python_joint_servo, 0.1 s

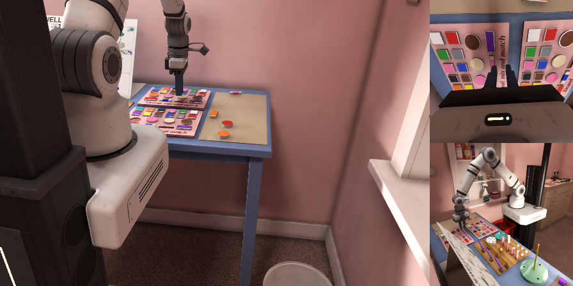R joints 2 41 105 0 35 -100, 589 -16 841, -1 0 -100, -99 -14 1, 19. Torso joints 499. Base. Camera -483 -346 1229, 87 16 -47, 20 -98 2
arm.servo_j([0.031, 0.714, 1.824, 0.004, 0.616, -1.746])
arm.gripper.move(0.019)
torso.move(0.499)
base.move(0.000, 0.000, 0.000)

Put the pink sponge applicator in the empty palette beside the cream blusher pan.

arm.servo_j([0.100, 0.791, 1.660, -0.005, 0.696, -1.835])
